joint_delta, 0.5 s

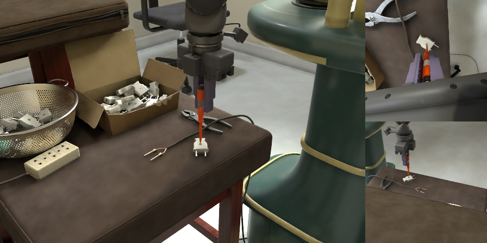R joints -79 42 10 128 -32 13 26, 82 381 109, 0 1 -100, -100 -3 0, 14. Torso joints 512. Camera -411 885 464, 65 -58 -49, -68 -74 -2

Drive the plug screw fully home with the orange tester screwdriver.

R415505410488787485831491
